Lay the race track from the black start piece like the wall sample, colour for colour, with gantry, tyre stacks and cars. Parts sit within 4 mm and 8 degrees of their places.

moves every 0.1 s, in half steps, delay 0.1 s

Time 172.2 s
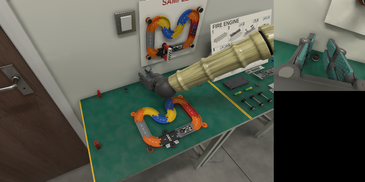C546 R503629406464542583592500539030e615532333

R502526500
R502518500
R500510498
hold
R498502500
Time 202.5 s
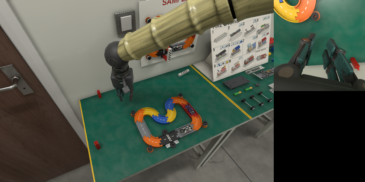C546 R474621368501599513400501496029e568511317

R377504540506470504500e418562523
R392504535506476504500e425556516
R420506524504484502500e443546511
R445508516504490502500
R471508510502494502500
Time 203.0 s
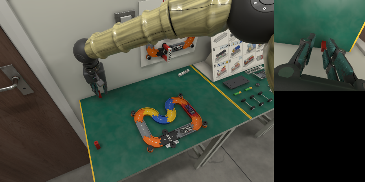C546 R447622377497599516403501475029e550525321

hold
hold
hold
R500520500502502502500
R498538500502504502500
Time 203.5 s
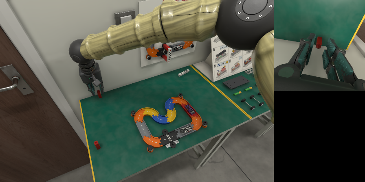C546 R444623378495598517404500474029e549526322

R498544500
R500534500
R500520498
R500508498500500500481
hold
